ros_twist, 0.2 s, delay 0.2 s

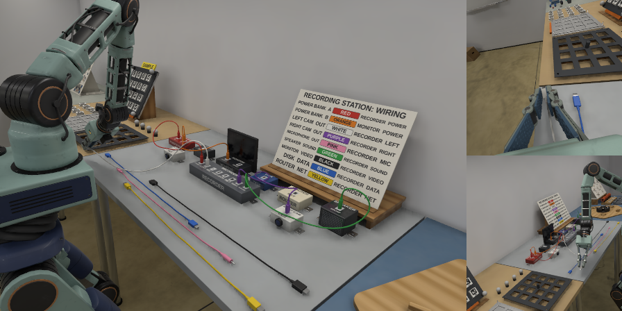R 257 482 72, -15 78 -61, 98 20 2, 12. Base. Camera -103 -822 533, 61 70 -37, 76 -64 3

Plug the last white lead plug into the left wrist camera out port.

twist: {linear: {x: 0.059, y: -0.049, z: 0.107}, angular: {x: -0.37, y: -0.14, z: 0.82}}
gripper: {position: 0.000}
cmd_vel: {linear: {x: 0.000, y: 0.000}, angular: {z: 0.00}}
